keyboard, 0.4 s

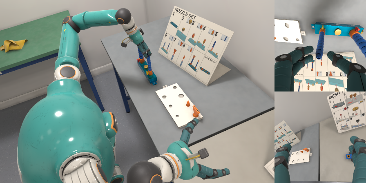R 113 556 299, 69 50 53, 34 42 -84, 126, tips 0 -75 146, 12 74 147, -12 74 147. L -54 694 937, 33 94 5, -35 8 93, 30, tips 0 24 145, 12 -23 146, -12 -23 146. Base. Camera 885, -10 72 69, 99 14 0

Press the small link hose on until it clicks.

L> d41 r6 s73 i7 e20 j2 x1
